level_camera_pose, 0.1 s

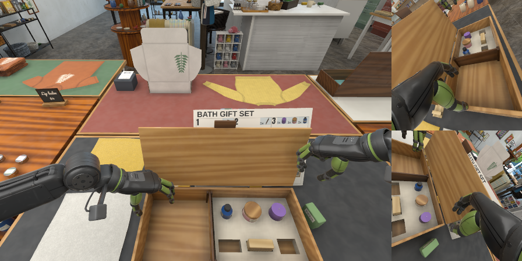R 310 407 277, -1 100 1, -70 -1 71, 30, tips 15 24 124, 24 70 126, 6 69 125, -10 40 66, -21 39 59. L -117 512 234, 14 98 -11, -90 7 -43, 78, tips 14 0 124, 24 -93 126, 6 -94 125, -10 -40 66, -22 -39 60. Base. Head 0 43. Camera 640, 0 68 73, 100 0 0
R578602319499600501430499571030t500500500i500500500m500500500r500500500l500500500 L471628309514598489410507457078t500500500i500500500m500500500r500500500l500500500 B500500500 E500500

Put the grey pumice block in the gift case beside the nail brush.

R577602319499600501430499571031t500499500l500501499 L457628312514599491414507450079t500501500m501499500
